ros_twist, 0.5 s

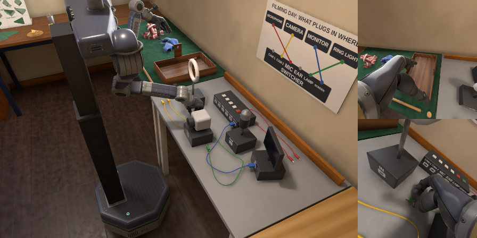R 447 -67 39, -3 15 -99, 99 16 0, 19, tips 15 30 124, 24 64 126, 6 64 125, -10 40 66, -22 39 59. L 441 332 360, 24 -35 -91, -82 -57 0, 96, tips 15 12 123, 21 -106 124, 4 -106 125, -13 -107 122, -28 -104 102. Base. Camera -93 -1088 1011, 30 68 -67, 91 -41 -1

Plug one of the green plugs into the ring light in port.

right_twist: {linear: {x: -0.001, y: 0.002, z: 0.029}, angular: {x: 0.00, y: 0.00, z: 0.00}}
right_gripper: {position: 0.019}
right_thumb: {thumb_x: 0.000, thumb_y: 0.000, thumb_z: 0.000}
right_index: {index_x: 0.000, index_y: 0.000, index_z: 0.000}
right_middle: {middle_x: 0.000, middle_y: 0.000, middle_z: 0.000}
right_ring: {ring_x: 0.000, ring_y: 0.000, ring_z: 0.000}
right_little: {little_x: 0.000, little_y: 0.000, little_z: 0.000}
left_twist: {linear: {x: 0.000, y: 0.000, z: 0.000}, angular: {x: 0.00, y: 0.00, z: 0.00}}
left_gripper: {position: 0.096}
left_thumb: {thumb_x: 0.000, thumb_y: 0.000, thumb_z: 0.000}
left_index: {index_x: 0.000, index_y: 0.000, index_z: 0.000}
left_middle: {middle_x: 0.000, middle_y: 0.000, middle_z: 0.000}
left_ring: {ring_x: 0.000, ring_y: 0.000, ring_z: 0.000}
left_little: {little_x: 0.000, little_y: 0.000, little_z: 0.000}
cmd_vel: {linear: {x: 0.000, y: 0.000}, angular: {z: 0.000}}
